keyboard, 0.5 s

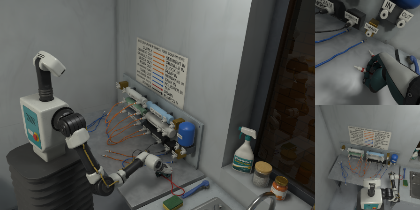R 78 1153 1372, -13 97 21, 84 0 54, 0, tips 18 37 106, 21 53 107, 6 45 63, -10 43 56, -22 42 51. Base. Camera 1970, 2 44 90, 100 -5 0

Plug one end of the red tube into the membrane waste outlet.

> z10 thumb -2 -18 7 index -4 20 6 middle 0 -1 11 ring 0 -2 10 little 1 -2 7
